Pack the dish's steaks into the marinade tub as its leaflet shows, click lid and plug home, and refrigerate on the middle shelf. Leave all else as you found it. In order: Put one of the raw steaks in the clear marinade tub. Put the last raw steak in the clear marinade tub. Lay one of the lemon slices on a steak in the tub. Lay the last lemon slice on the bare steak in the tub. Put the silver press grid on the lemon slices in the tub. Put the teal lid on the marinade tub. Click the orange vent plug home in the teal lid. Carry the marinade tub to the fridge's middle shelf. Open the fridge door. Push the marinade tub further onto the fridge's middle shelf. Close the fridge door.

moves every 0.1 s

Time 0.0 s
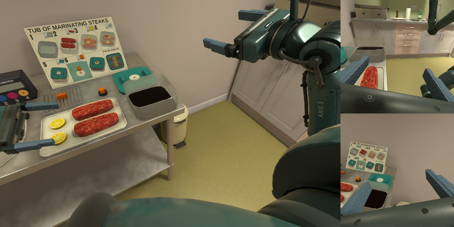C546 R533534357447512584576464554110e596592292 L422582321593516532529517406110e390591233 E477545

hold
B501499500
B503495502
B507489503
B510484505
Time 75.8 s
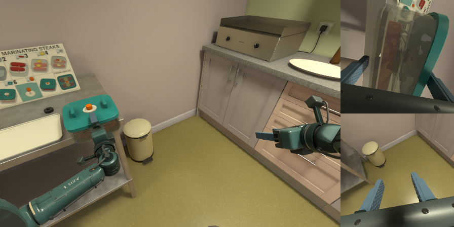C539 R578592342480564574596500526056e632549238 L422612375448500585500400500110e403604269 E514538

L492500511
L494500508500500499493e497496506
L497500505
L500500502500500500493
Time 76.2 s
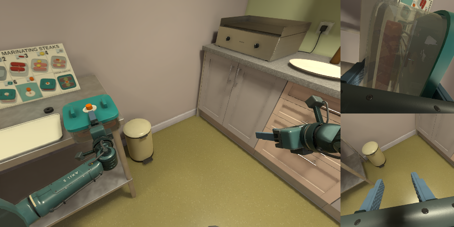C539 R578592342480564574596500526056e632549238 L419612378448500585500400500099e403603272 E514538

hold
L500500499500500500493
hold
L500501500500500500493
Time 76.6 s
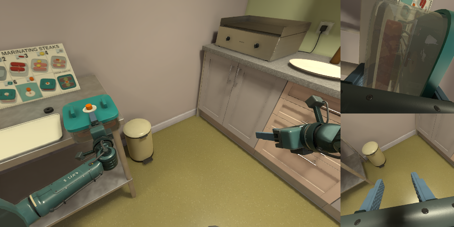C539 R578592342480564574596500526056e632549238 L419612378448500585500400500087e403603272 E514538

hold
hold
hold
L500501500500500500504
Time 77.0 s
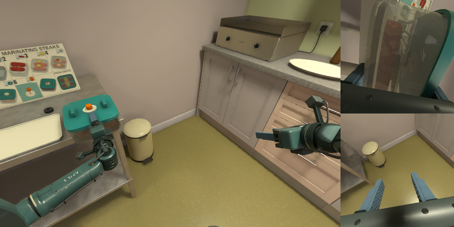C539 R578592342480564574596500526056e632549238 L419612379448500585500400500087e403603272 E514538

hold
hold
hold
hold
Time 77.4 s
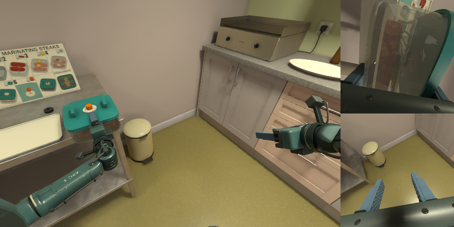C539 R578592342480564574596500526056e632549238 L419612379448500585500400500087e403603272 E514538

hold
L500495500
L501489498501500501500
L503482494502500502500
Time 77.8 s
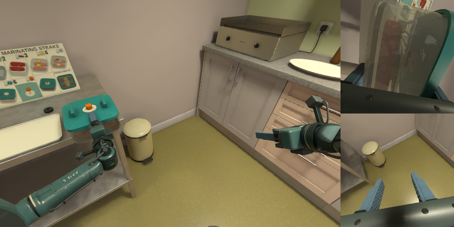C539 R578592342480564574596500526056e632549238 L419611378448500585500400500087e403603271 E514538

L506477487504500503500
L511479477
L515488467
L518494462
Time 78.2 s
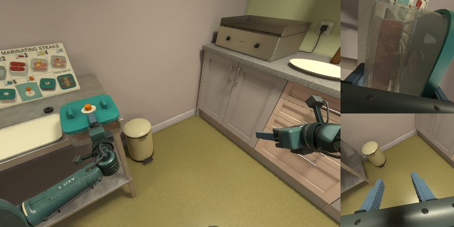C539 R578592342480564574596500526056e632548238 L424607368448500585500400500087e401603266 E514538

L518494461
L519493461
L519494461
L519494461e500503483
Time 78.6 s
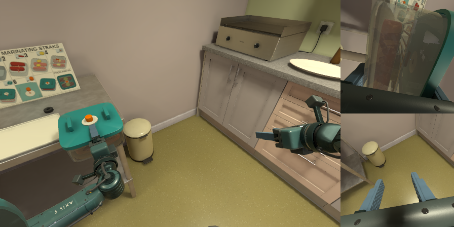C539 R578592342480564574596500526056e632548238 L432607351448500585501400500087e401606258 E514538

L517495461
L511498460504501502500
L501502459504502501500
L485507464504503501500
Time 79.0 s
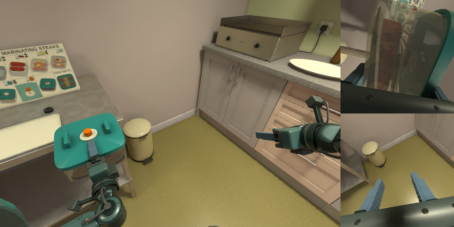C539 R578592342480564574596500526056e632549238 L436609334449500586500400500087e399605248 E514538

L473510469504503502500
L468512470503503502500e467466485
L471514468503503502500e471466488
L477515465503504502500
